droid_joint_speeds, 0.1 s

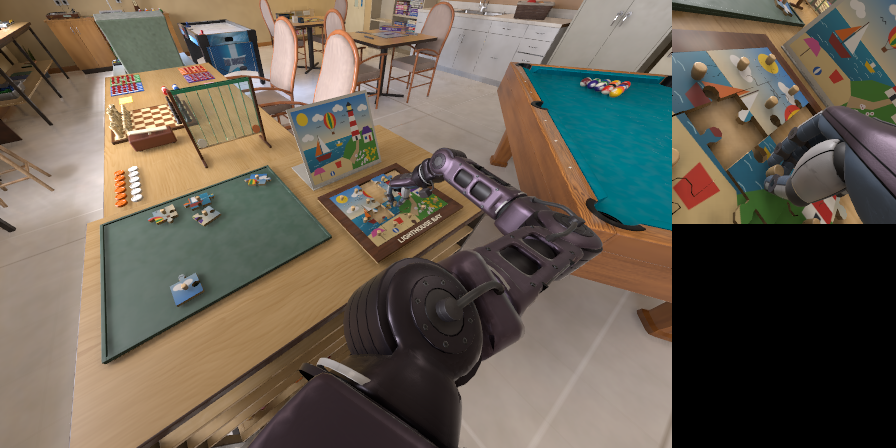R joints 111 130 -108 88 97 -56 -37, 187 -614 33, 0 -2 -100, 99 -17 0, 5, tips 13 29 105, 20 48 105, 6 46 106, -9 34 51, -18 33 47. Torso joints 589. Base. Head -60 48. Camera 88 -72 509, 34 -58 -74, -87 -50 0

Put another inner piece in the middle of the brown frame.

[0.00, 0.01, -0.01, 0.00, 0.00, 0.01, -0.01, 1.00, 0.000, 0.000, 0.000, 0.000, 0.000, 0.000, 0.000, 0.000, 0.000, 0.000, 0.000, 0.000, 0.000, 0.000, 0.000, 0.000, 0.000, 0.000, 0.00, 0.00, 0.00]
